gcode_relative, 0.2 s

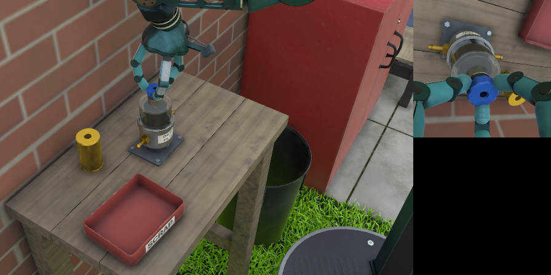R 629 -81 994, 19 17 -97, 73 63 26, 29, tips 0 -23 152, 20 11 152, -20 12 152. Camera 578 771 1676, -6 -72 -70, -100 3 5

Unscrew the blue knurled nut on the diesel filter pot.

G91 G1 X0.9 Y0.3 Z0.1 A0.1 B0.0 C25.1 S14.2
M100 (thumb) 0.0 -2.9 2.9
M100 (index) 4.1 1.0 4.0
M100 (middle) -3.1 1.0 4.0
